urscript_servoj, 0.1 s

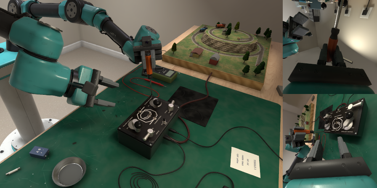R joints -1 63 37 37 47 156, 926 -160 149, 56 66 -50, 25 -71 -66, 44. L joints -4 77 37 -96 -50 55, 961 -4 194, 50 -86 -3, 86 49 15, 17. Camera 1196 -489 465, -37 71 -60, 87 49 4
servoj([-0.0191, 1.1064, 0.6403, 0.6450, 0.8243, 2.7272]) # right
rq_move(135) # right
servoj([-0.0653, 1.3403, 0.6386, -1.6698, -0.8797, 0.9674]) # left
rq_move(208) # left

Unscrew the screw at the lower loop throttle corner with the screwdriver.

servoj([-0.0183, 1.1065, 0.6406, 0.6482, 0.8234, 2.7245]) # right
servoj([-0.1050, 1.2428, 0.8779, -1.3839, -0.7451, 0.6949]) # left
rq_move(255) # left
